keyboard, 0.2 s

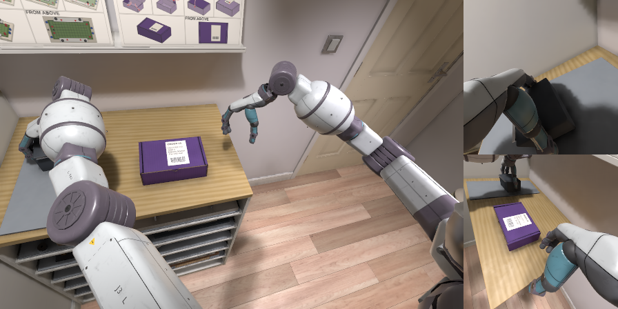R 112 592 632, 3 95 -32, -82 21 54, 89, tips 21 3 153, 30 113 154, 6 113 154. L -529 694 572, -1 100 0, 90 1 44, 119, tips 22 23 147, 30 -136 150, 6 -125 155. Base. Camera 1630, 11 74 66, 99 -14 0

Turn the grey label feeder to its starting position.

L> x24 thumb 0 -24 5 index -1 15 4 middle 0 2 0
